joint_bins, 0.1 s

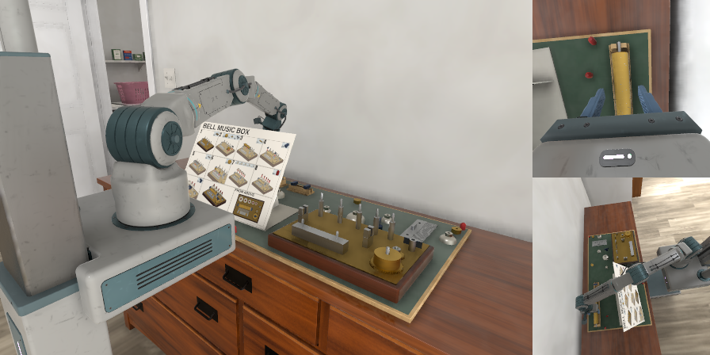R joints -22 74 -12 39 30 65 98, 739 287 100, 1 28 -96, 100 -2 0, 60. Torso joints 610. Base. Camera -273 -589 462, 72 62 -31, 65 -76 0

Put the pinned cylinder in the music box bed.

129 133 128 122 128 129 129 149 128 128 128 128
